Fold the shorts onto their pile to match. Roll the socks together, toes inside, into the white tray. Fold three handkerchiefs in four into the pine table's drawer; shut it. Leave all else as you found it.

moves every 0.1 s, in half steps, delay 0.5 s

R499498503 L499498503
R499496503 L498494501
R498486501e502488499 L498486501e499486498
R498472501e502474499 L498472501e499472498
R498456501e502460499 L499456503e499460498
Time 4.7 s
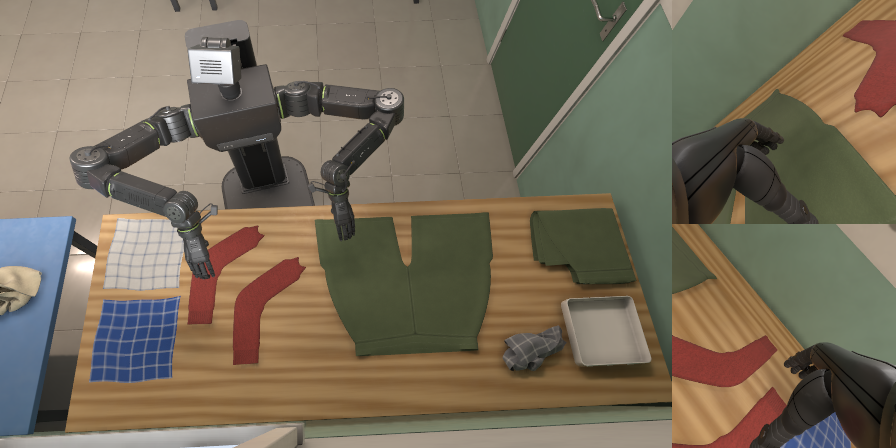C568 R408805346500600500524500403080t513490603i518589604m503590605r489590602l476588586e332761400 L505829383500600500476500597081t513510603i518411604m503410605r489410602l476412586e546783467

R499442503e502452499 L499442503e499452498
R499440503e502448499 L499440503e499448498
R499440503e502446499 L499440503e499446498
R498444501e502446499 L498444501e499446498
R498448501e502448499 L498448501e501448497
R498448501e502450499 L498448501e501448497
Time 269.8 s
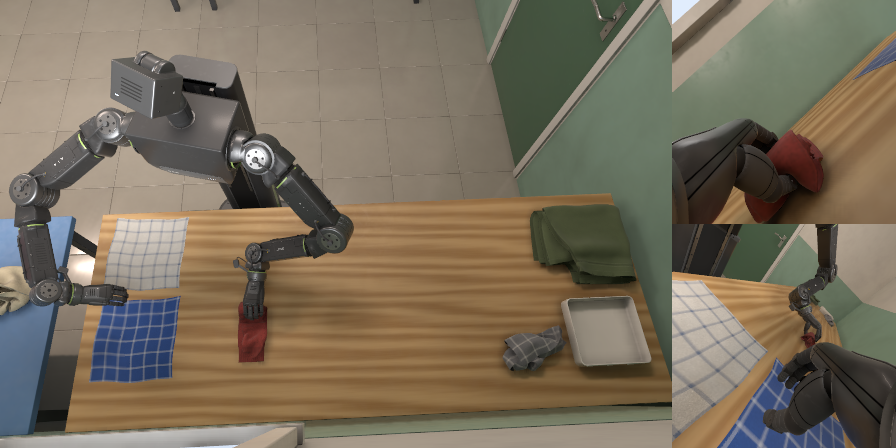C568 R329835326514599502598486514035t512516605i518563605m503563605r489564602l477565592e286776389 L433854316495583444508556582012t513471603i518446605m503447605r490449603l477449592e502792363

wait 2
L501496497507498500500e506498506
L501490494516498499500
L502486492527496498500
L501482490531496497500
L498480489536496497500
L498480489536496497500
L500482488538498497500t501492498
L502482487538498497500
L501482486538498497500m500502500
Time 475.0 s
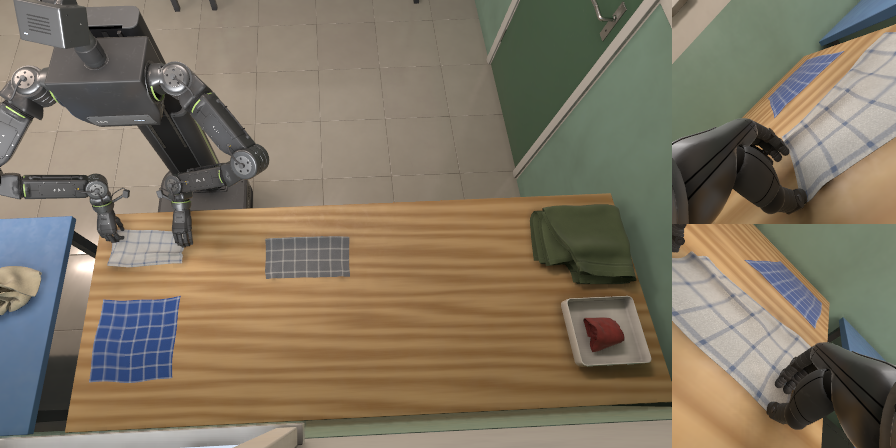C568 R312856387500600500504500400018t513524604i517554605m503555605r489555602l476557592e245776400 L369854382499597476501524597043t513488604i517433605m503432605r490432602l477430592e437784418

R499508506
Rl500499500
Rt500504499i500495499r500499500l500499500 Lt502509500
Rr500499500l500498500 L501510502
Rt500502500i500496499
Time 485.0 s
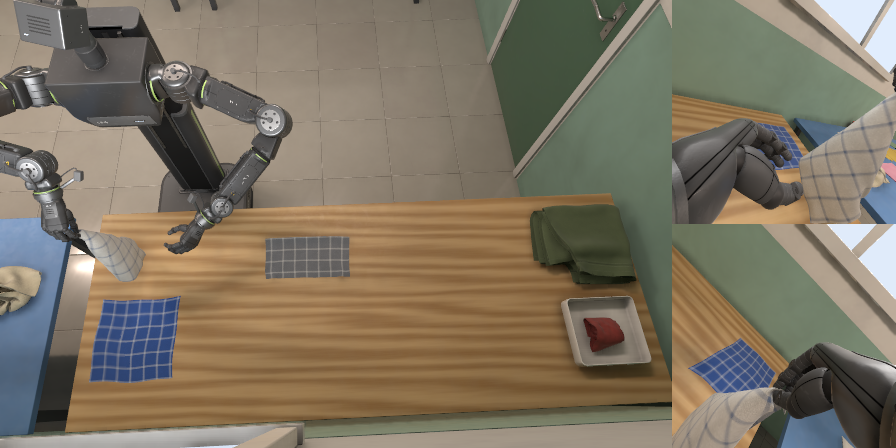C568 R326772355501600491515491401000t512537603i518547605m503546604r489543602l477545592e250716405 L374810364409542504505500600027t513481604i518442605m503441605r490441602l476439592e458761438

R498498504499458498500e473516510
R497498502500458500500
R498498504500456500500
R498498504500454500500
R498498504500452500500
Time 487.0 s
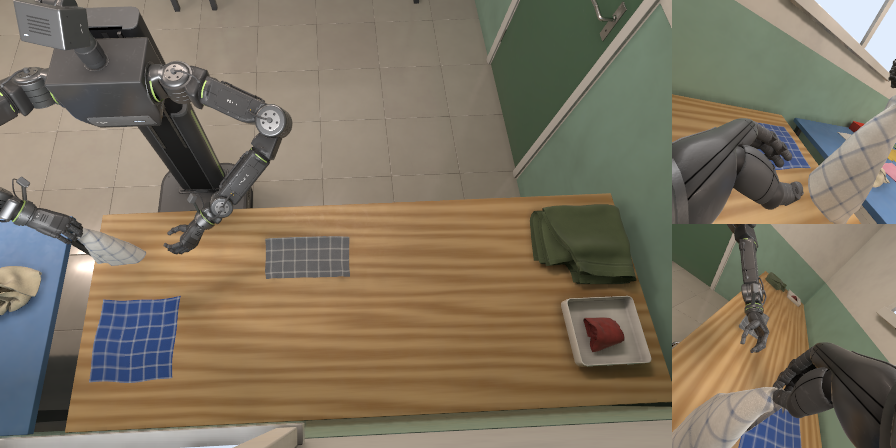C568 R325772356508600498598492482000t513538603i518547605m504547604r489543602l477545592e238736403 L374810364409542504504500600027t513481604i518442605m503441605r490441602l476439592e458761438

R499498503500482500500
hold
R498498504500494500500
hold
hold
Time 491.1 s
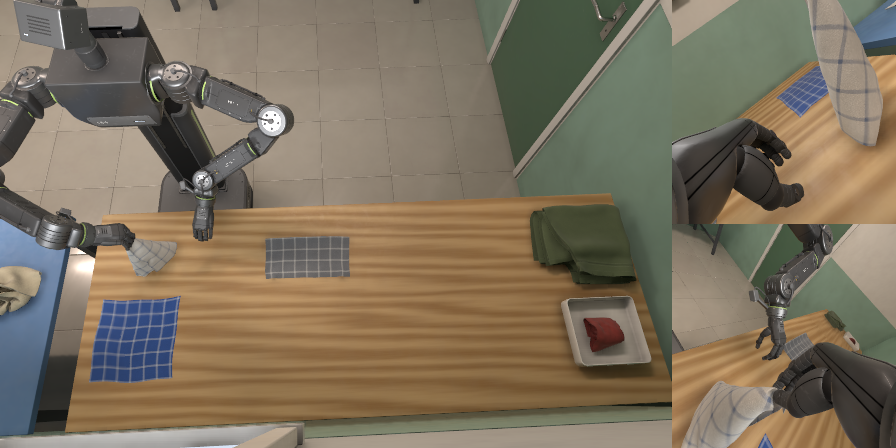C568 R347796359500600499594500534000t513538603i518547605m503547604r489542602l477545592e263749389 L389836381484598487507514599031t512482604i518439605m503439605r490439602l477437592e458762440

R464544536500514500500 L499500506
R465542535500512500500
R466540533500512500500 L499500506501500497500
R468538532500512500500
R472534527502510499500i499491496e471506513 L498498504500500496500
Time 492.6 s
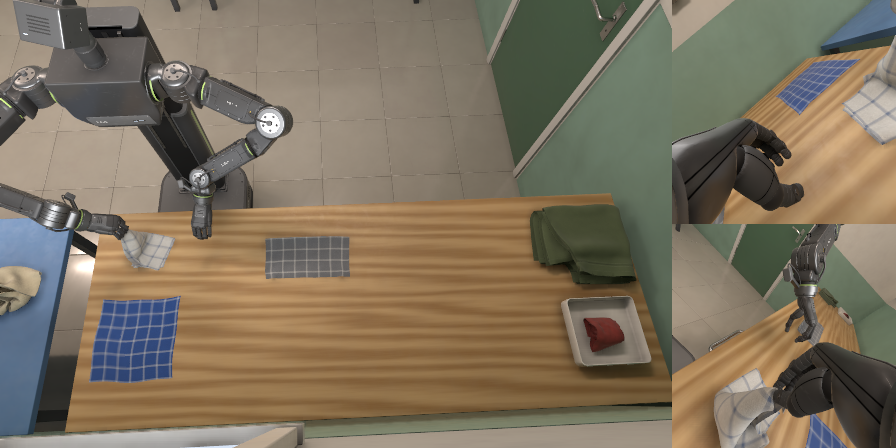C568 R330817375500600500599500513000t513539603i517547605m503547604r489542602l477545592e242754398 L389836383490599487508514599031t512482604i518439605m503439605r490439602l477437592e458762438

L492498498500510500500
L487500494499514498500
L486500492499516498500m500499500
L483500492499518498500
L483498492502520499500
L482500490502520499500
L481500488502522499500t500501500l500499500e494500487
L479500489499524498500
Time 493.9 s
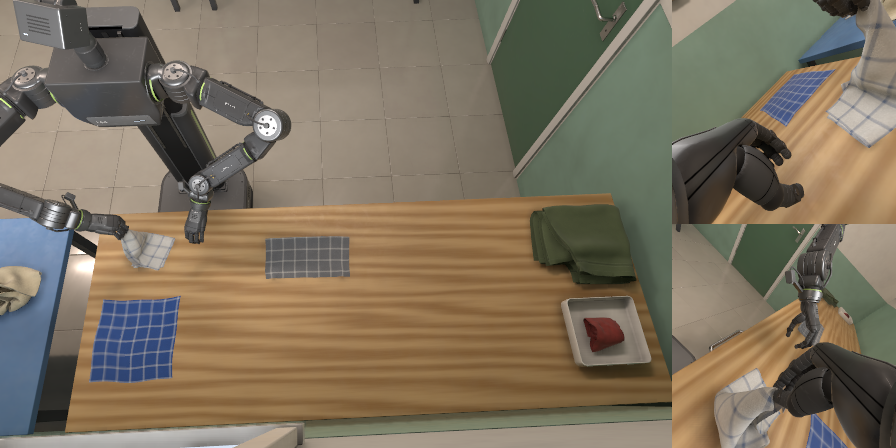C568 R330817375500600500599500513000t513539603i517547605m503547604r489542602l477545592e242754398 L384837379489599490528513595031t512483604i518439605m503438605r490438602l477437592e456761435

L477500489502526499500
L477500489502528499500i500499500r500499500e483490473
L477500489499528498500e483490473
L477500489499528498500
L478500490501528497500
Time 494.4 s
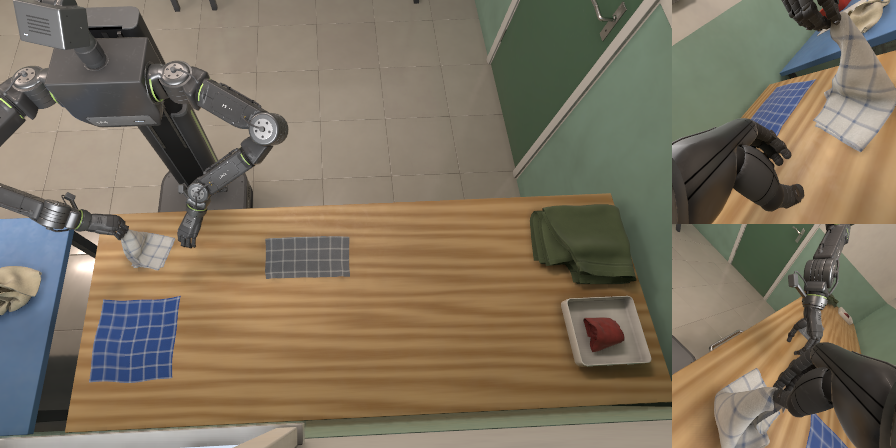C568 R330817375500600500599500513000t513539603i517547605m503547604r489542602l477545592e242754398 L380837376489599492546512588032t512483604i518439605m503438605r490438602l477436592e454760431

L477500493501528497500l500499500e475482466
L477500493501526497500e473480465
Re501498497 L478500495502526499500e468474463
L479500496502524499500e463466459
L482502497501524497500e461464460
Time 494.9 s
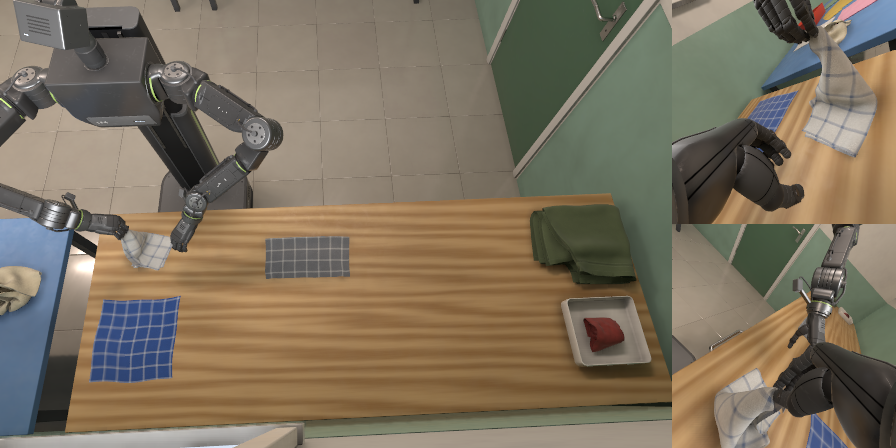C568 R330817375500600500599500513000t513539603i517547605m503547604r489542602l477545592e242754398 L375837373489599495563511577032t512483604i518438605m503438605r490437602l477436592e451757425

L480502498499524498500e456464459
L483502499498522497500e458464462
L487500501e475482478
L494500501499508498500e489500490
Le508516505
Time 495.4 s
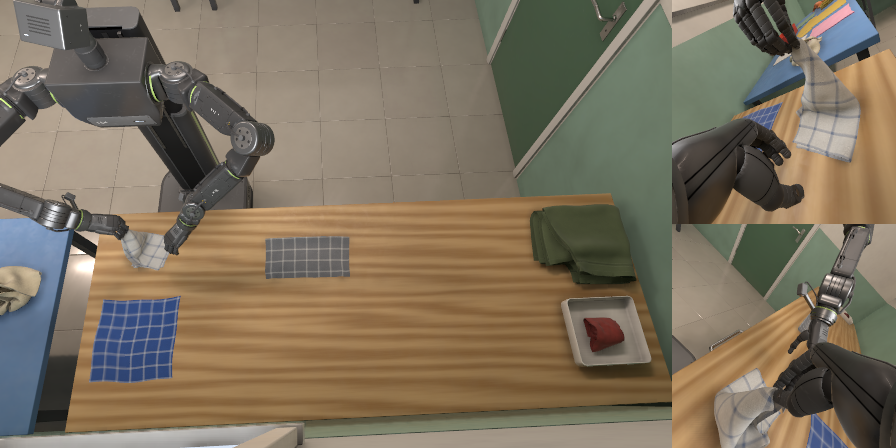C568 R330818376500600500599500513000t513539603i517547605m503547604r489542602l477545592e242753398 L371838372490599498577509564032t512483604i518438605m503438605r490437602l477435592e445752417

Le518532515
Le524540520
Re501502497 Le527554525
Le529562532
L499498503e525570534
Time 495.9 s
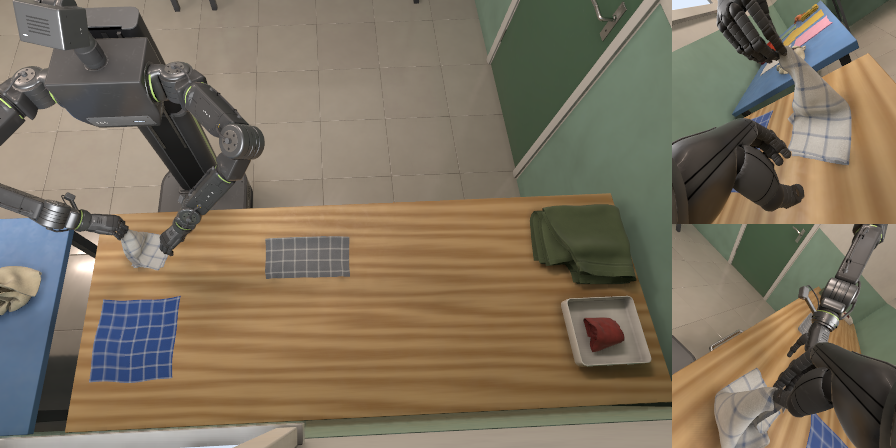C568 R330817375500600500599500513000t513539603i517547605m503547604r489542602l477545592e242753398 L368838371491600499584508554032t512483604i518438605m503438605r490437602l477435592e440747412

Le522574536
L499498503500500500500t500501500m500499500e517572534
L496502500500506500500e507550519
L488502500499510498500e494524499
L484504501499514498500
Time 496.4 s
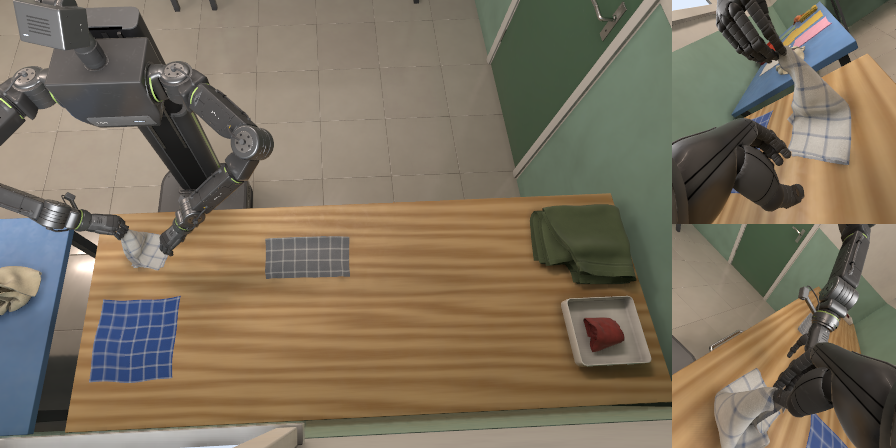C568 R330817375500600500599500513000t513539603i517547605m503547604r489542602l477545592e242753398 L368839371491600499584508554032t512483604i518438605m503438605r490437602l477435592e444756416

R498498501 L479504501499516498500
L481506500499516498500
L482506502499516498500
L482506502499516498500
L482506502499516498500
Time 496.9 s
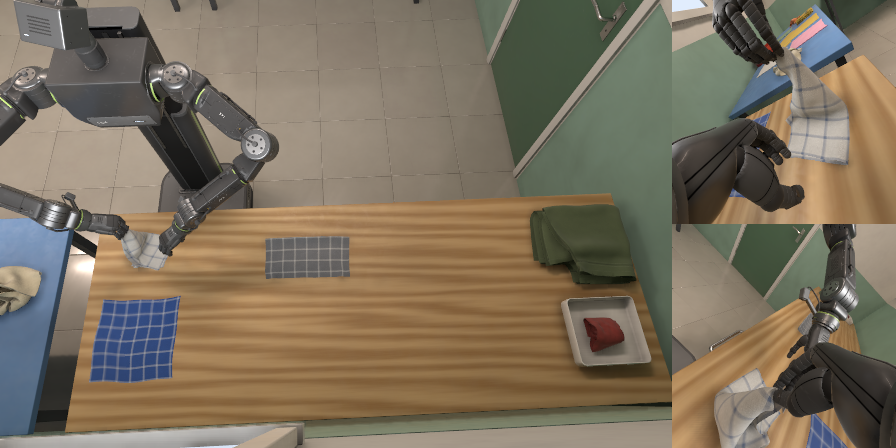C568 R330817376500600500599500513000t513539603i517547605m503547604r489542602l477545592e242753398 L367839371492600499586508550034t512484604i518438605m503437605r490437602l477435592e447768422

L481508500499516498500
L481508500501516497500
L484510501500518496500
L482510502498518497500i500499500r500499500
L484512501498520497500
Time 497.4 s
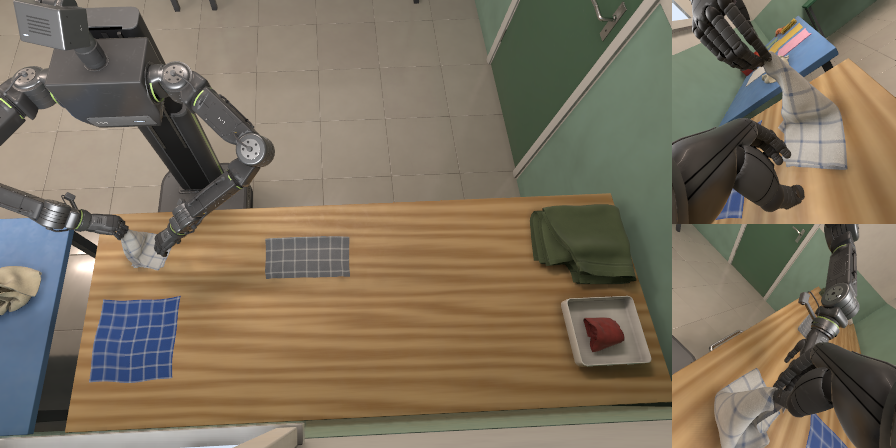C568 R330817375500600500599500513000t513539603i517547605m503547604r489542602l477545592e242753398 L363840371493600500592507539034t512484604i518438605m503437605r490437602l477435592e444768417

L482512502498522497500
L484512501500526496500
L482512502500530496500
L482512502500532496500
L482514502498536497500l500499500
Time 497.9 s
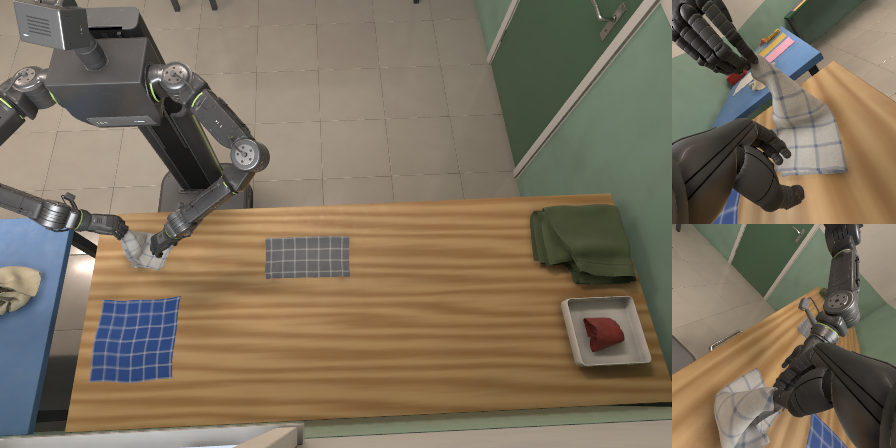C568 R330817375500600500599500513000t513539603i517547605m503547604r489542602l477545592e242753398 L360843371495600500596505528034t512484604i518437606m503437605r490437602l477435592e441770415

L485516502497540495500
L485516502497542495500e458516474
L485518502499542494500e455514473
L485520502499538494500e456512475
L485528502500526496500
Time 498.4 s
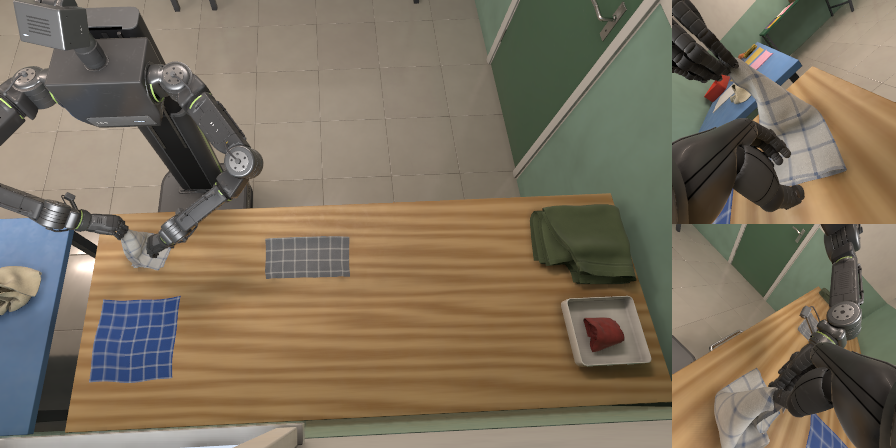C568 R330817375500600500599500513000t513539603i517547605m503547604r489542602l477545592e242753398 L356846370498600500600502507034t512484604i518437606m503437605r490436602l477435592e436773411

L487532501
L491528501
L497520502
L499512503
L501508502
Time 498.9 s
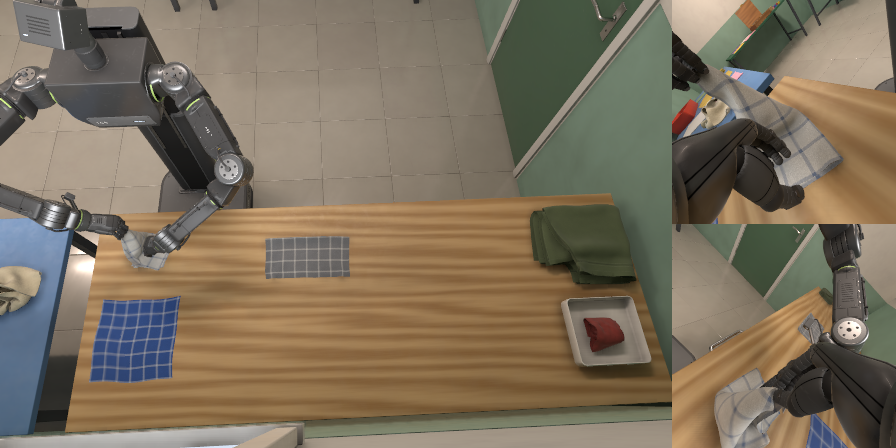C568 R330817375500600500599500513000t513539603i517547605m503547604r489542602l477545592e242753398 L353850370502600499597498477034t512484604i518437606m503437605r490436602l477435592e426777406

L501508502
hold
L499506503
Lm500499500
L501508502
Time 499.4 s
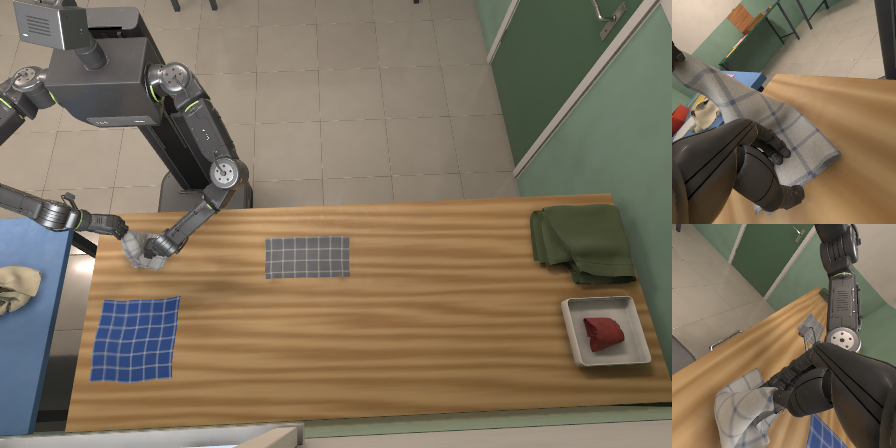C568 R330817375500600500599500513000t513539603i517547605m503547604r489542602l477545592e242753398 L352855370503600499597497475034t512484604i518437606m503437605r490436602l477435592e424780405

hold
L501508502
Li499499500
L501510502m500498500
hold
Li499498501m500497501
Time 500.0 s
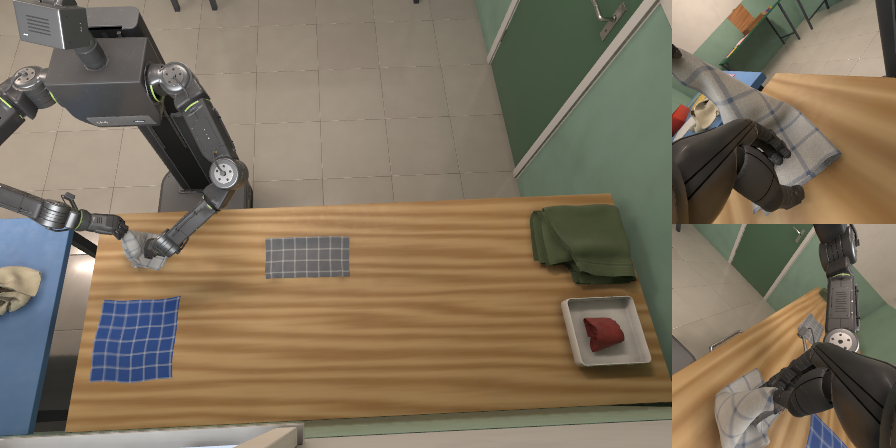C568 R330817376500600500599500513000t513539603i517547605m503547604r489542602l477545592e242753398 L352855370502600499597498475034t512484604i518438605m503438605r490436602l477435592e424780405

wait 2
Li500498501
hold
Li500499500m500499501r500501500l500501500
hold
L503508501t500499500i500500501m500500501r500502500
Lt501496499i500501500m500500501r500505500l500505500
Lt500499500i500500501r500501500l500501500
L504510500t501496500i500502500m500501500r500504500l500504500
Lt501489498i500506499m500503499r500503500l500503500
L507510500t500501500i500501500m499500500r500501500l500501500
Lt500493499i500506500m500503500r500503500l500503500
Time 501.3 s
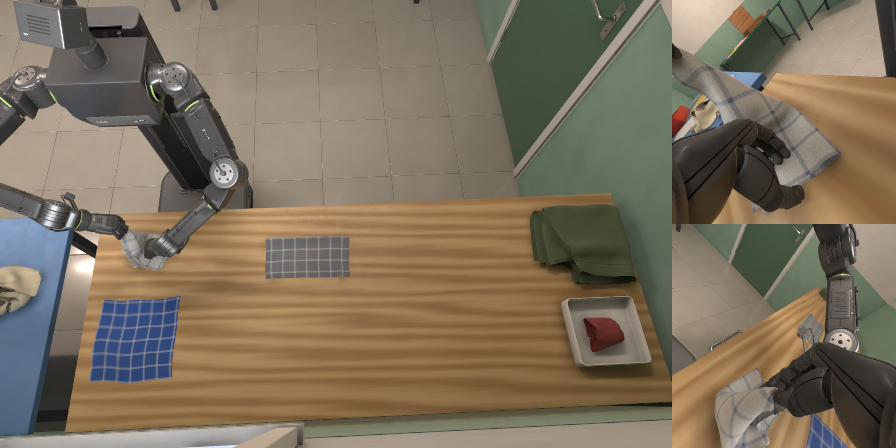C568 R330817376500600500599500513000t513539603i517547605m503547604r489542602l477545592e242753398 L351856370501600499597498475033t512484604i518438605m503438605r490437602l477435592e424781406

L507508500t499504502i500498501m500500501r500498500l500499500
L507508500t500499500i500501500r500501500l500502500
L507508500498500497500t501490498i499507499m500503500r500502500l500502500
L507508500t500501500i500504500r500501500l500501500
L507508500t500497500i500502500m500501500r500501500l500501500
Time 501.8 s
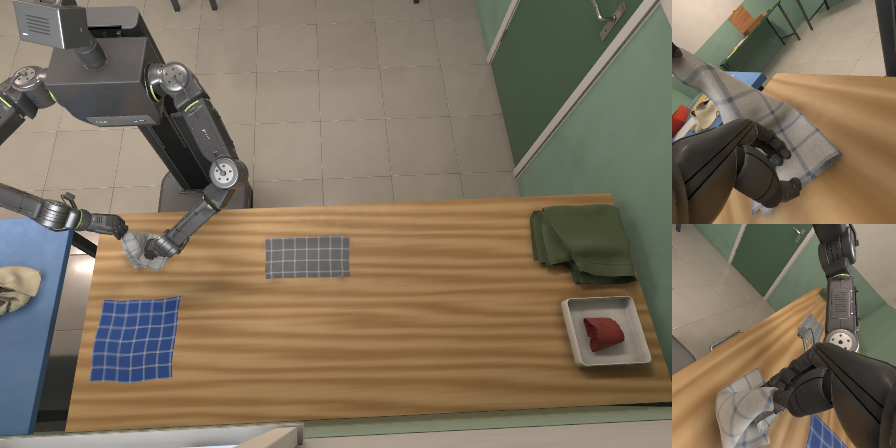C568 R330817376500600500599500513000t513539603i517547605m503547604r489542602l477545592e242753398 L352856370502600499597498475025t513477603i518439605m503439604r490442602l477440592e424781406

Lt501491497i500505499m500503499r500502500l500502500
L508508502t502480493i500510498m500505499
Lt502479492i500511498
Lt502484493i500509498m500505499r500502500l500502500
L506504501t501493498r500503500l500503500
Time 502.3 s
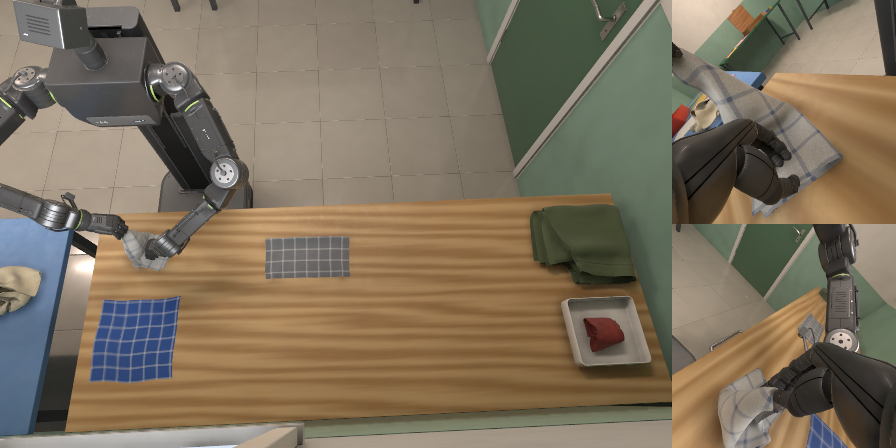C568 R330817376500600500599500513000t513539603i517547605m503547604r489542602l477545592e242753398 L352856370502600499597498475017t513472603i517442605m503442605r490444602l477442592e424781406

L506506501t500497499i500504499m500502500
L507506500t499500501i500503500m500500501r500503500l500503500
Lt499503501i500502500
L506506501t499504502i500501501
L506506501t499504502r500501500l500501500
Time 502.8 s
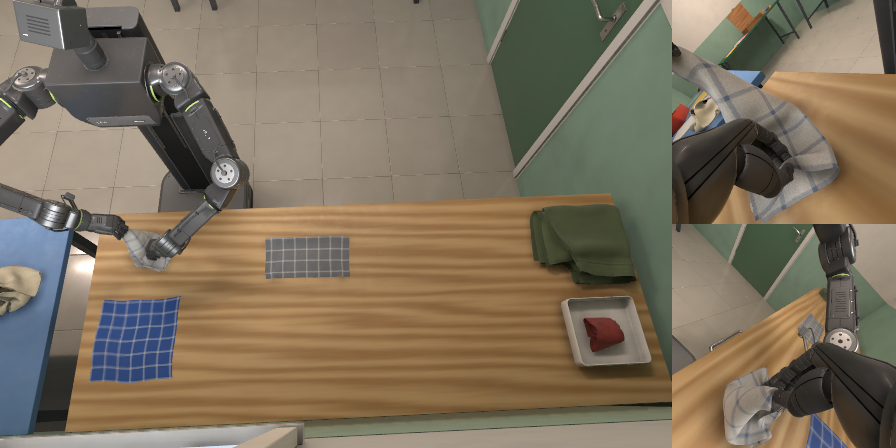C568 R330817375500600500599500513000t513539603i517547605m503547604r489542602l477545592e242753398 L353856370502600499597497475000t514459599i518448603m503447603r490446602l477444592e424781406

hold
L506506501t500498499i500502500m500501500r500501500l500501500
Lt501496499r500502500l500501500
L506506501t501494498i500503499m500502500
Ll500501500
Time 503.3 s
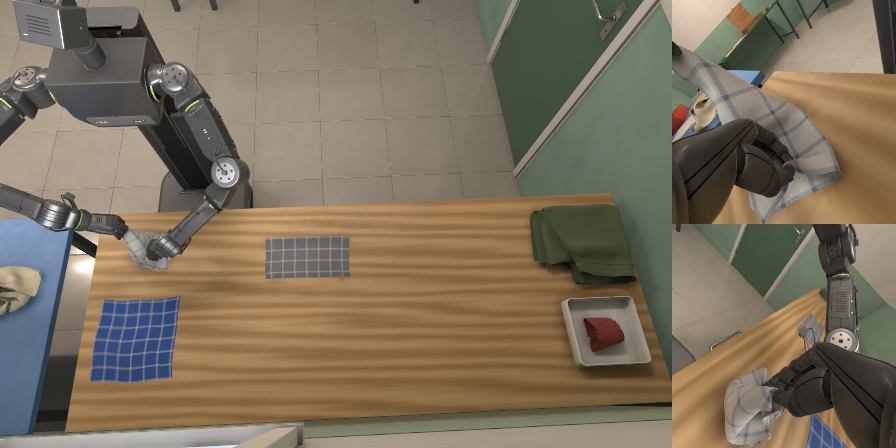C568 R330817376500600500599500513000t513539603i517547605m503547604r489542602l477545592e242753398 L354856370503600499597497475000t514462601i518449604m503448604r490450602l477448592e425781406

Lt500497499
Lt500498499i500502500
Lt500499499i500501500
Lt500499500
Lt500500501m500499500
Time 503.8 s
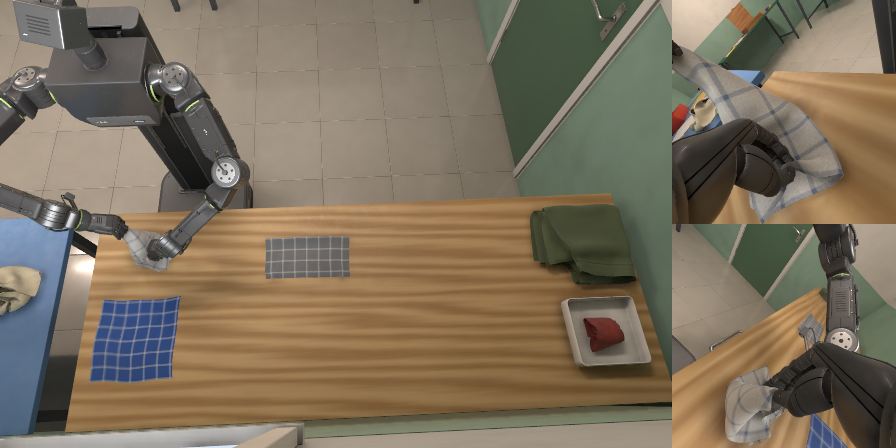C568 R330817375500600500599500513000t513539603i517547605m503547604r489542602l477545592e242753398 L354856369503600499597497475000t513462602i518450604m503449604r490451602l477449592e425780406

Lt500499500
Ll500501500
Lt500501500i500500501m500499501r500501500
L503504501501500497500
L504504502499500494500t500505501i500499501r500498500l500498500
L504502502498500492500t500510502i500496501m500496501r500494500l500494500
L506502501496500490500t500512502i500495501r500492500l500493500
L506500501496500490500t500510501i500494501m500495501l500494500
L506500501498500489500t500507500i500493501m500494501r500495500l500495500
L506500501496500490500t500504500i500493501m500494501l500496500
L507502500499500494500t500504500i500491501m500493501r500496500l500496500
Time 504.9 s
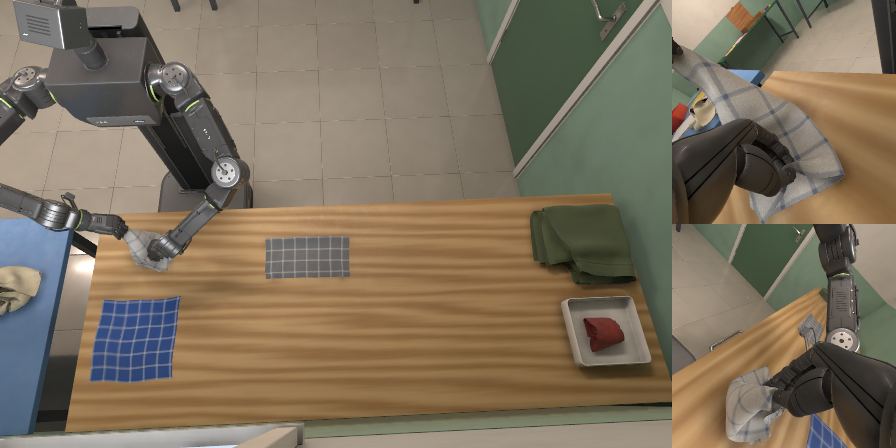C568 R330817376500600500599500513000t513539603i517547605m503547604r489542602l477545592e242753398 L355856369504600499597496475002t513464603i518450604m503449604r490452602l477451592e425780406

L507502500499500498500t500504501i500491501m500493501r500496500l500496500
L509502499501500502500t500505500i500490500m500492500r500495500l500496500
L509504499i500490500m500492500l500496500
L507504500501500502500t500505500i500489500m500491500r500496500l500496500
L506502501502500503500i499491501r500497500l500496500
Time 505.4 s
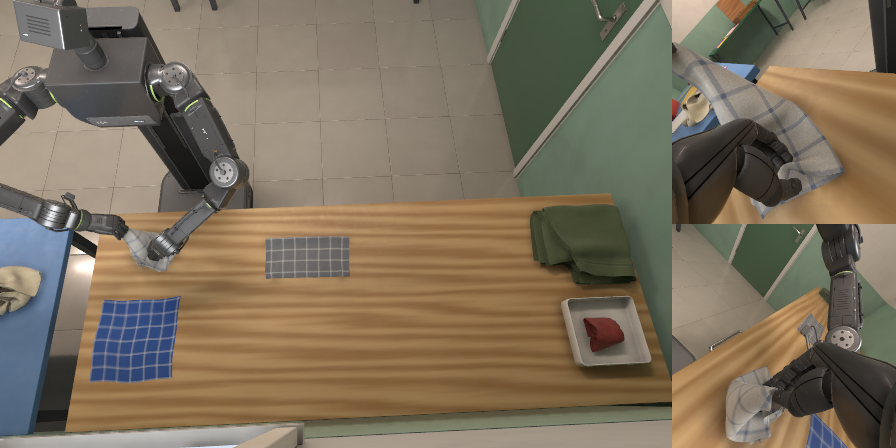C568 R330817375500600500599500513000t513539603i517547605m503547604r489542602l477545592e242753398 L356855369510599497596489475020t513477604i518445605m503444605r490443602l477442592e424778405

L506504501501500506500t500504500i499491501m500494501r500497500
L506504501504500510500
L506506501504500514500i500495500
L504508502504500518500i501497500m500499500
L504508502504500518500i501499500m500501500
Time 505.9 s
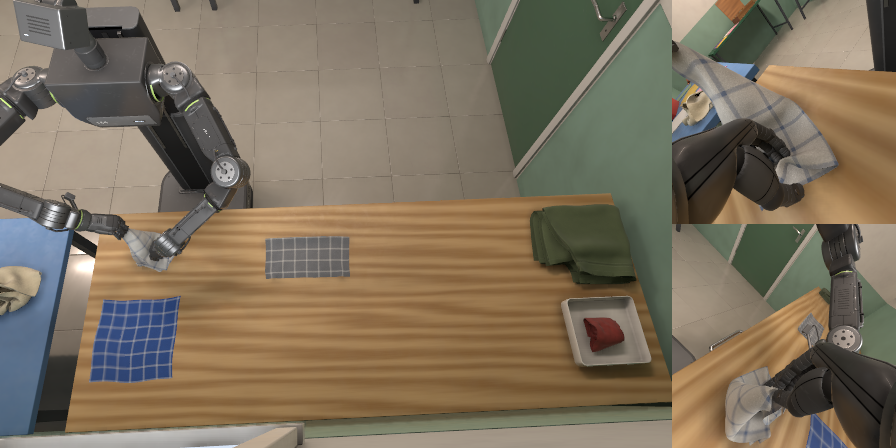C568 R330817375500600500599500513000t513539603i517547605m503547604r489542602l477545592e242753398 L357855369510599497596490475035t513483604i518436605m503435605r490437602l476436592e425778405

L503508501503500517500i501501500e501516509
Li500502500m500502501
Li500505500m500503500
Li500505500m500503500
hold
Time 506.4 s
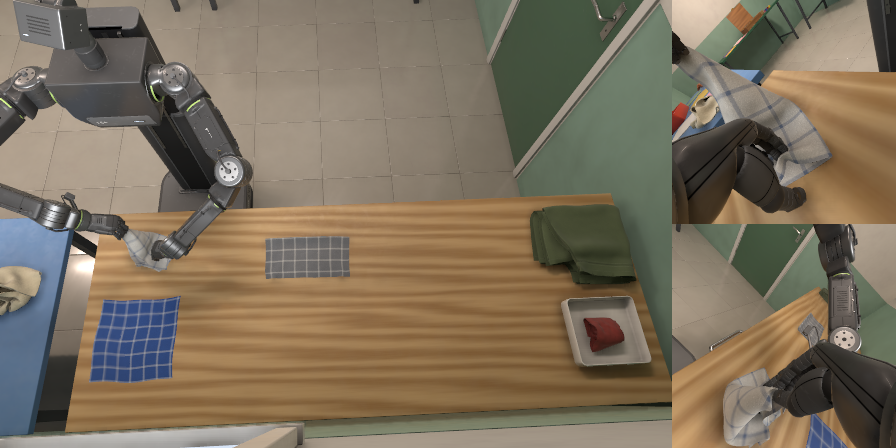C568 R330817375500600500599500513000t513539603i517547605m503547604r489542602l477545592e242753398 L358856368500600500597500475044t513487604i517429605m503430605r490435602l476433592e427782408

hold
hold
L499508503500500496500
L499508503498500492500r500501500l500501500
L499508503498500492500t500495500i500503500m500502500r500505500l500505500
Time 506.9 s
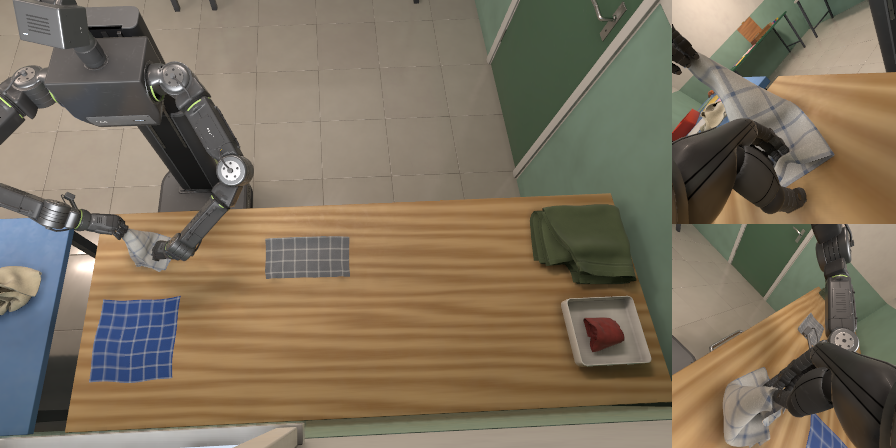C568 R330817376500600500599500513000t513539603i517547605m503547604r489542602l477545592e242753398 L358855368495600501597505475042t513487604i518433605m503433605r490435602l476433592e428782409

Lt500489499i500507499m500504499
L502506503500500500500t501480496i499511498m500506499r500504500
Lt501480495i499513498m500507499r500503500l501503500
L504506502t499507501i500500501m500500501r500498500l501498500
Lt499513503m500499502r500498500
L504504502i501493502m500497502
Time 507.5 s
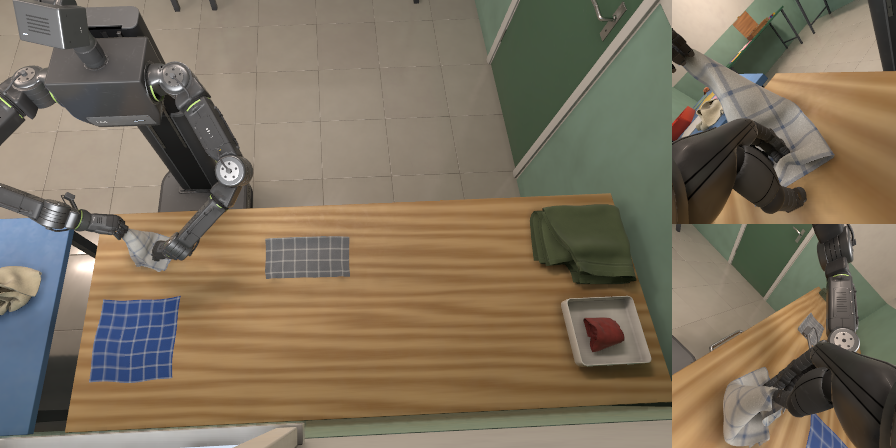C568 R330817376500600500599500513000t513539603i517547605m503547604r489542602l477545592e242753398 L358856368498600500597501475040t513487604i518434605m503434605r490436602l476434592e427781408

L504506502m500499501r500500499l499500500
L506506501t500506501i501494501r500501500l500501500
Li500495501m500500501r500502500l500502500
L506506501t500506501
L506506501500500500500t500503501i500499500m500502500r500502500l500502500
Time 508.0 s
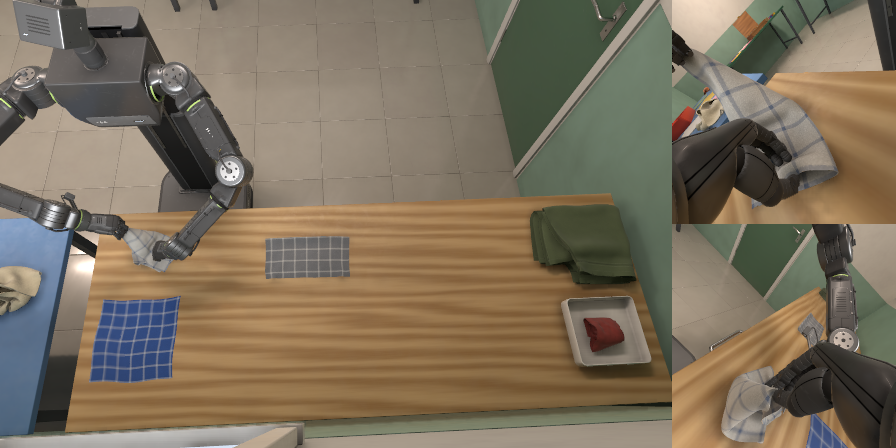C568 R330817376500600500599500513000t513539603i517547605m503547604r489542602l477545592e242753398 L358856368498600500597502475023t513477603i517442605m503440605r490438603l477436592e427781408

Lt500493499i500503499r500506500l500506500
L506506501t501484497i500508499m500504499
Lt502475492i500513497m500506498
L504506502501500502500t504466486i499517495m500509497
Lt503477489m500508498r500502500l500503500
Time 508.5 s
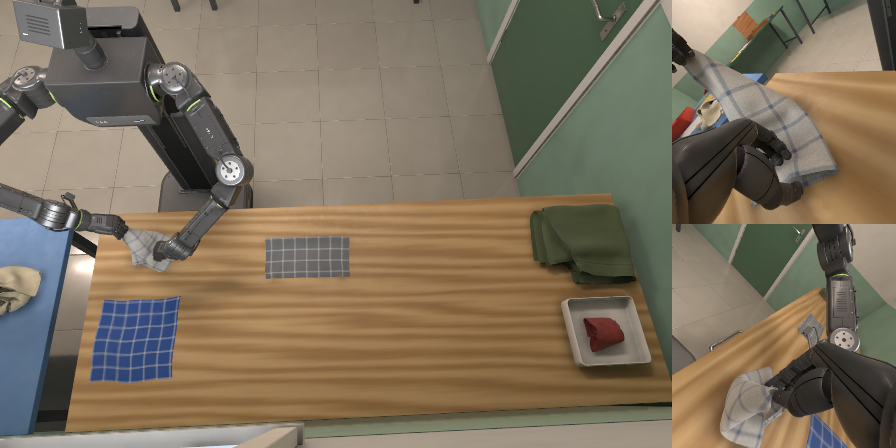C568 R330817375500600500599500513000t513539603i517547605m503547604r489542602l477545592e242753398 L359856368498600500597502475030t513482604i518440605m503439605r490440602l477438592e428781408

L506502501t501491497i500508498r500504500l500504500
L506502501501500502500t500497500i500506499m500501501l500504500
Lt500500501i500505499r500503500l500503500
L506504501501500502500t500503502i500503500m500499501r500501500l500501500
Lt499509503i500499500m500498501r500498500l500498500
